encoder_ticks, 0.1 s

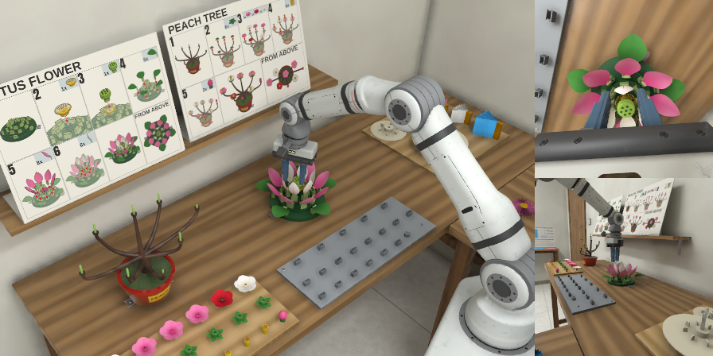R joints 16 44 79 0 56 -117, 672 -178 119, 0 -1 -100, 98 19 0, 36. Torso joints 453. Camera 59 990 1188, 40 -67 -63, -86 -52 1
2232,2551,2947,2043,2690,718,36,453

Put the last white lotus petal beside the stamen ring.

2231,2537,2938,2044,2714,718,36,453
